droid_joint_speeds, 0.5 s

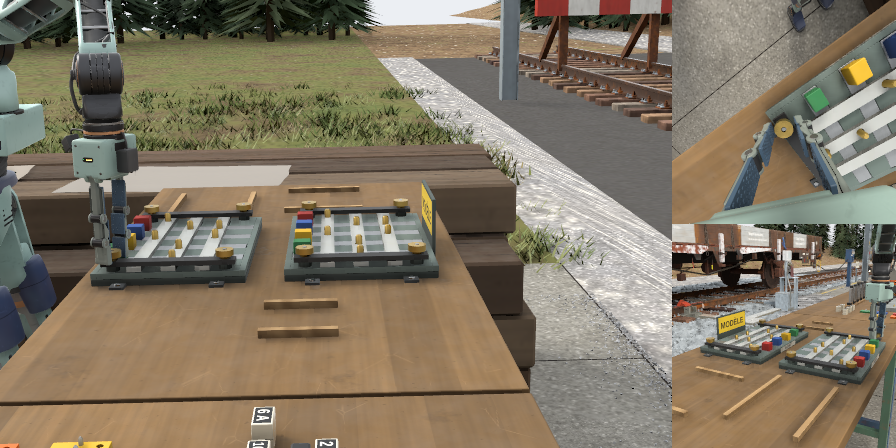R joints 34 66 -38 67 40 59 125, 394 -511 61, -1 -1 -100, 35 94 -1, 37. Torso joints 441. Base. Camera 742 -1950 439, 1 97 -24, 100 -2 -2

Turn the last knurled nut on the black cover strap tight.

[0.21, -0.11, 0.42, -0.01, -0.45, -0.11, -1.97, 0.73, 0.000, 0.000, 0.000, 0.000]
